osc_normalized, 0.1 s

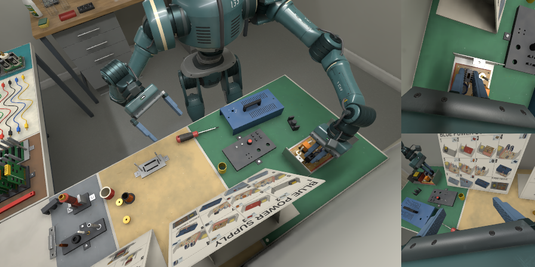R 432 -294 257, 63 43 -64, 57 -82 1, 110. L 631 165 68, 9 -38 -92, -97 -23 0, 19. Base. Camera 800 -251 747, -52 8 -85, 31 95 -9

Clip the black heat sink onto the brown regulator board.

[0.000, 0.000, 0.000, 0.000, 0.000, 0.000, -1.00, 0.000, 0.001, -0.014, 0.000, 0.000, 0.000, 1.00, 0.000, 0.000, 0.000]
